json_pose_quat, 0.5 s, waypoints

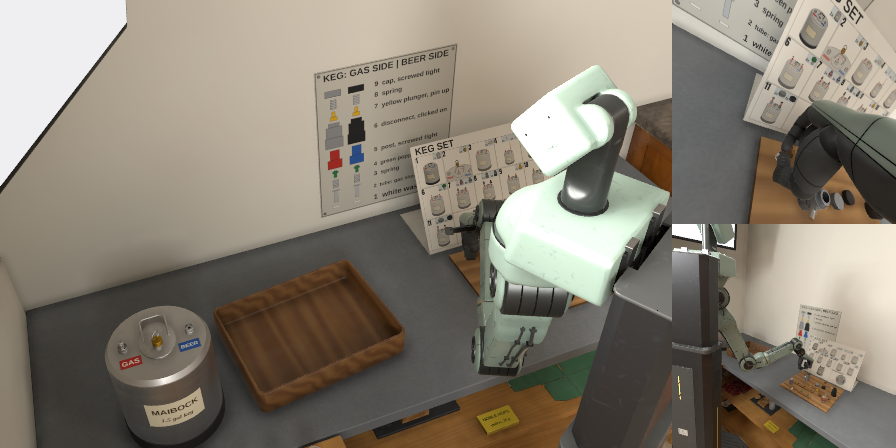R 455 -490 808, 0 0 -100, 66 -75 0, 0, tips 22 43 128, 25 67 131, 8 53 78, -13 50 69. Base. Camera -234 819 2115, 51 -58 -64, -76 -64 -3
{"arm": {"position": [0.455, -0.490, 0.808], "rotation": [0.001, 0.937, 0.350, 0.002], "gripper": 0.000, "thumb": [0.022, 0.043, 0.128], "index": [0.025, 0.067, 0.131], "middle": [0.008, 0.053, 0.078], "ring": [-0.013, 0.050, 0.069]}, "base": [0.000, 0.000, 0.000]}

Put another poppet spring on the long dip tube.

{"arm": {"position": [0.507, -0.312, 0.864], "rotation": [0.001, 0.895, 0.446, 0.000], "thumb": [0.023, 0.047, 0.127], "index": [0.026, 0.063, 0.129]}}
